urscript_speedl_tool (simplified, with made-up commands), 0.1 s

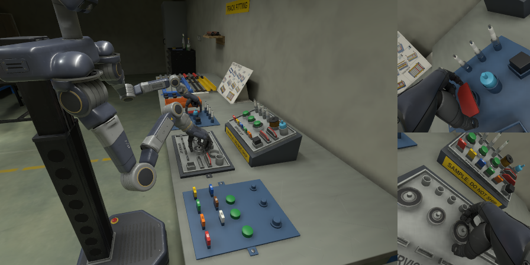R -4 523 822, 0 100 0, 98 0 21, 54, tips 15 10 125, 24 80 125, 6 80 126, -10 43 56, -22 41 51. L -40 518 1278, 1 100 0, -98 1 -21, 57, tips 15 3 124, 15 -93 125, 6 -45 62, -10 -42 56, -22 -41 51. Base. Camera 544, -1 47 88, 100 1 0

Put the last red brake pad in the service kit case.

right: speedl(in_tool([0.000, 0.001, -0.006, 0.00, 0.00, 0.00]), a=5)
right: rq_move(100)
right: set_thumb([0.000, 0.015, 0.000])
right: set_index([0.000, 0.000, 0.000])
right: set_middle([0.000, 0.000, 0.000])
right: set_ring([0.000, -0.003, 0.019])
right: set_little([0.005, -0.007, 0.014])
left: speedl(in_tool([0.000, 0.000, 0.000, 0.00, 0.03, -0.03]), a=5)
left: rq_move(100)
left: set_thumb([0.000, 0.000, 0.000])
left: set_index([0.000, 0.000, 0.000])
left: set_middle([0.000, 0.002, 0.020])
left: set_ring([0.000, 0.000, 0.013])
left: set_little([0.005, 0.010, 0.018])
set_base([0.000, 0.000, 0.00])
